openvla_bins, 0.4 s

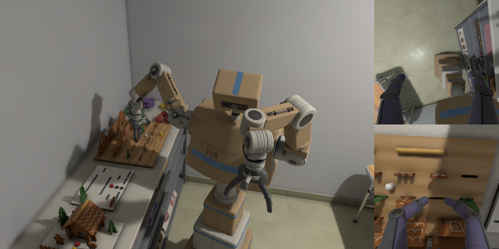R -307 87 1785, -3 86 51, -18 49 -85, 32, tips 0 -25 146, 0 24 147. L 199 250 945, -3 86 52, -88 -26 39, 126, tips 0 75 146, 0 -74 147. Base. Camera 1094, 3 -86 -51

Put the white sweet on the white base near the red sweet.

146 99 196 128 128 128 66 128 128 128 128 128 128 128 128 128 128 128 128 255 128 128 128 128 128 128 128 128 128
